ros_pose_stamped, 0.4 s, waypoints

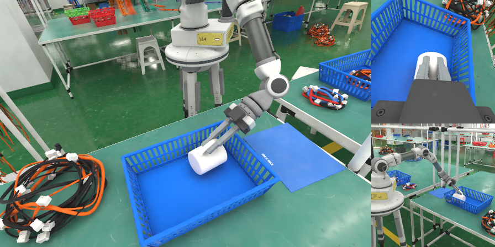R 633 227 103, 60 -61 -52, -61 -77 19, 14. Camera 1003 325 510, -71 -31 -64, -33 94 -8
pose: {position: {x: 0.6328, y: 0.2266, z: 0.1034}, orientation: {x: 0.837, y: -0.240, z: 0.429, w: 0.239}}
gripper: {position: 0.0139}

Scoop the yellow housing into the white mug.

pose: {position: {x: 0.6179, y: 0.2280, z: 0.1122}, orientation: {x: 0.819, y: -0.232, z: 0.500, w: 0.160}}
gripper: {position: 0.0000}
